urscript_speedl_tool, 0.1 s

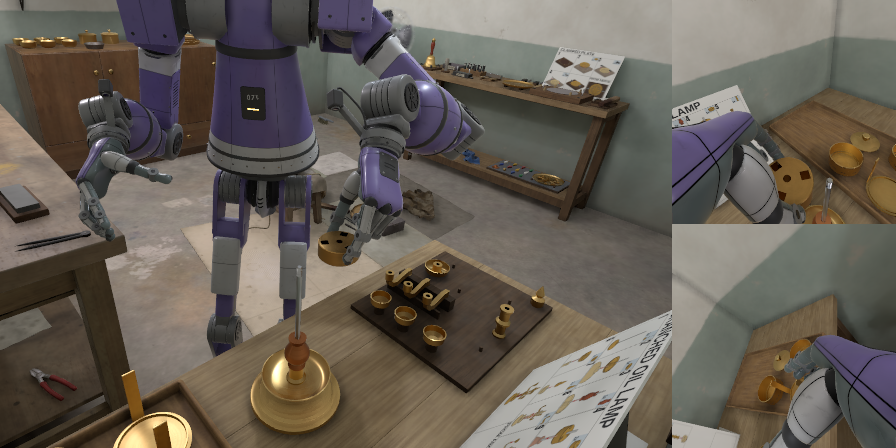R -291 321 614, 84 30 -46, -54 35 -76, 96, tips 15 -12 123, 21 106 124, 4 106 125, -13 107 122. L 29 320 526, -43 89 -14, -33 -1 95, 34, tips 15 -15 124, 15 -83 125, 6 -45 63, -10 -43 55. Base. Camera 1365, 3 49 87, 100 -7 0

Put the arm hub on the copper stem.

speedl(in_tool([0.000, 0.000, 0.000, 0.00, 0.00, 0.00]), a=5) # right
rq_move(0) # right
set_thumb([0.000, 0.000, 0.000]) # right
set_index([0.000, 0.000, 0.000]) # right
set_middle([0.000, 0.000, 0.000]) # right
set_ring([0.000, 0.000, 0.000]) # right
speedl(in_tool([0.115, -0.006, 0.075, 0.00, 0.00, 0.00]), a=5) # left
rq_move(205) # left
set_thumb([0.000, 0.000, 0.000]) # left
set_index([0.000, 0.000, 0.000]) # left
set_middle([0.000, 0.000, 0.000]) # left
set_ring([0.000, 0.000, 0.000]) # left
set_base([0.000, 0.000, 0.00])
